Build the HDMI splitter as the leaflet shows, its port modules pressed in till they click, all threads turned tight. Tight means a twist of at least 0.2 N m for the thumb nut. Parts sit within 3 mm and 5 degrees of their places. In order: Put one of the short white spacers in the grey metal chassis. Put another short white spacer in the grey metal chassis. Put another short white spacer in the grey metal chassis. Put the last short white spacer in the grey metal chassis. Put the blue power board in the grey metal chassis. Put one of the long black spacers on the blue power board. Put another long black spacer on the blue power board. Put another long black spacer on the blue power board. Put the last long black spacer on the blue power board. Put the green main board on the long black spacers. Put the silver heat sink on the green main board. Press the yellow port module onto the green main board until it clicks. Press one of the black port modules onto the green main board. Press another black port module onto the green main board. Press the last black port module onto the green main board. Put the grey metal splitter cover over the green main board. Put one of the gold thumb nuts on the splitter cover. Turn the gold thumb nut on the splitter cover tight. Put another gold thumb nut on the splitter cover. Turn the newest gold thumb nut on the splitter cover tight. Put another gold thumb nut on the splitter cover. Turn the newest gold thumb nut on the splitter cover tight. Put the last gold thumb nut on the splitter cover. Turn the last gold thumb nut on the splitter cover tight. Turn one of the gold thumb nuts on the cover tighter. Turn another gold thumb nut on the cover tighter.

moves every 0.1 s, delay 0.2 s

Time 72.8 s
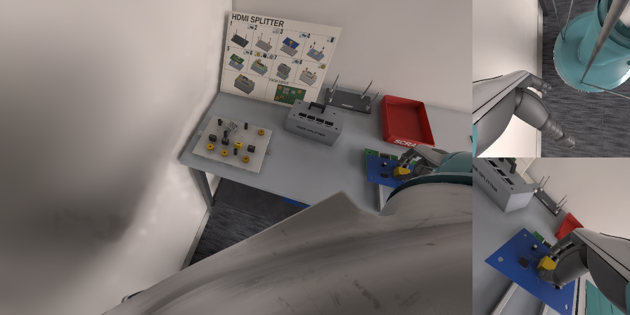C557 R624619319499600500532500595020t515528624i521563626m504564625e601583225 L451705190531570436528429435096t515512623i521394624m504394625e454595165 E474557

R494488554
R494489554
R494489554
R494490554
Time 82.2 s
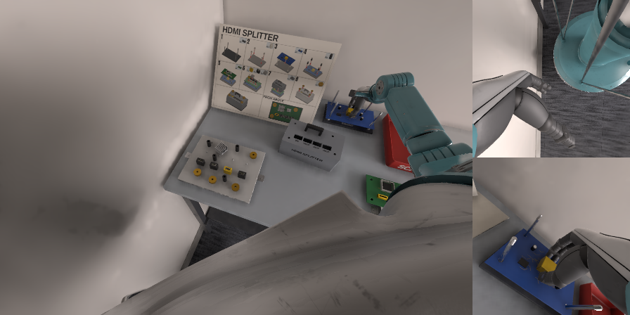C557 R617630391498600502534499594030t514523625i521568626m504569625e604579295 L451705190531570436528429435096t515512623i521394624m504394625e454595165 E474557

R500496500
R500487500
R500477500
R500471499
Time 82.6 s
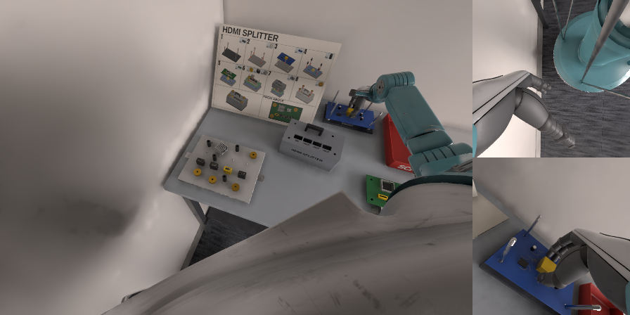C557 R617629391498600502534499594036t515521625i521573626m504572626e605579295 L451705190531570436528429435096t515512623i521394624m504394625e454595165 E474557

R500472499
R500478500
R500488500
R500494500
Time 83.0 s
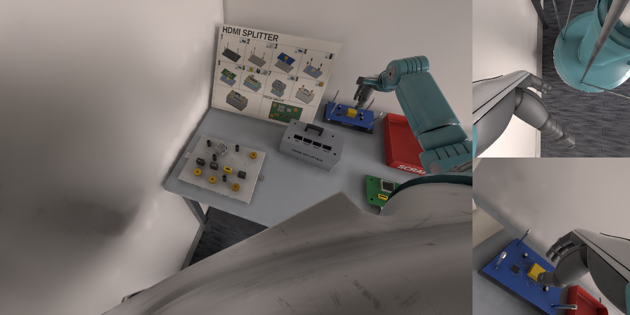C557 R617619391498600502534499594036t515521625i521573626m504572626e608576294 L451705190531570436528429435096t515512623i521394624m504394625e454595165 E474557

R500499500
hold
hold
hold
hold
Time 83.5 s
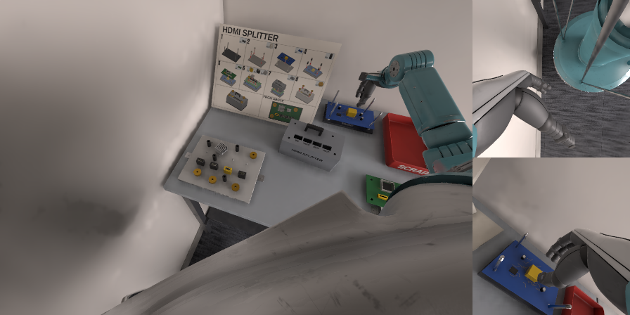C557 R617616390498600502534499594036t515521625i521573626m504572626e608574294 L451705190531570436528429435096t515512623i521394624m504394625e454595165 E474557

Rt500496501i500505501m500496498
Rt500486502i498516502m500483486
Rt500475500i496526500m501473469
Rt501472498i495527497m502476460
Rt500479497m502488467
hold
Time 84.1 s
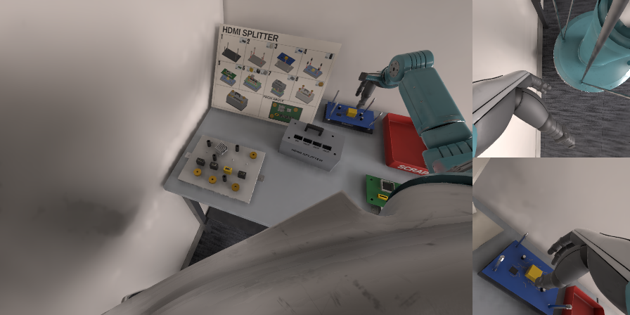C557 R617616390498600502534499594044t515513626i520583628m504561617e608574294 L451705190531570436528429435096t515512623i521394624m504394625e454595165 E474557

Rm500499492
Rm500500495
R499499499t500507501i499498500m500501496
R492497494t500513501i499492501
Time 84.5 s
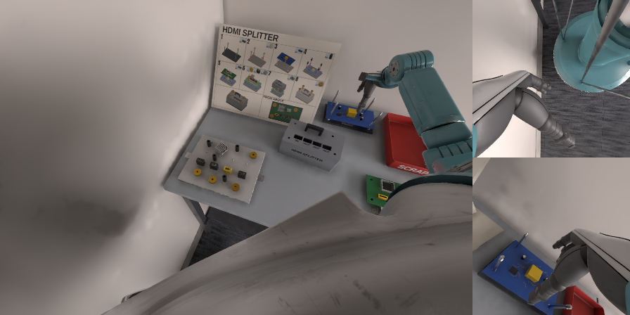C557 R617616390498600502534499594070t515488623i516605624m506543578e608574294 L451705190531570436528429435096t515512623i521394624m504394625e454595165 E474557

R483495488500500501500t500516501i499488501
R472491480t500513500i500485501
R463489474501500501500t500513500i500486500
R456489471501500502500t500514500i500487500
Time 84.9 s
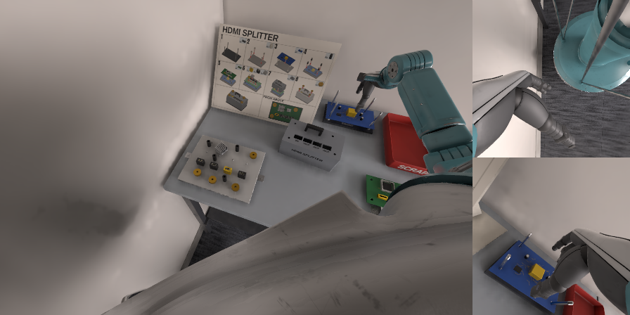C557 R613615388497600502534499594055t515500624i515597625m506544574e609576292 L451705190531570436528429435096t515512623i521394624m504394625e454595165 E474557

R453489471t500515500i500488500
R452491472499500502500t500512500i500488500
R451493473t500509500i500488500e495509493
R449494474500499502500t500508500i500489500
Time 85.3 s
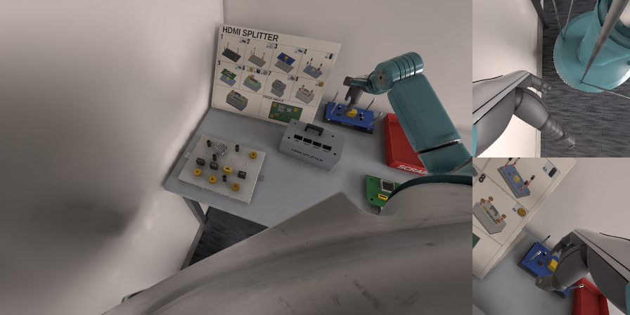C557 R596610377496600503535498594031t515516624i515580625m506544574e609581284 L451705190531570436528429435096t515512623i521394624m504394625e454595165 E474557

R449495476t501500500i501497500
R448497477500500502500t501508498i501490498m500500498
R448499479500500502500t500502500i500497500m499500500
R447501480t500504499i500495499m499500500
